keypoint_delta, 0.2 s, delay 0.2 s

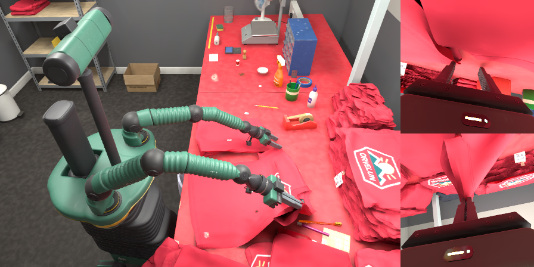R 319 972 639, 83 55 -15, 17 0 98, 3. L 399 1253 1253, 79 61 9, -12 1 99, 60. Base. Camera 1275, -4 68 74, 100 5 0

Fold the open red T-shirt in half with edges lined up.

R500500500499500496501500505 L484447505492510493490511502 B500500500
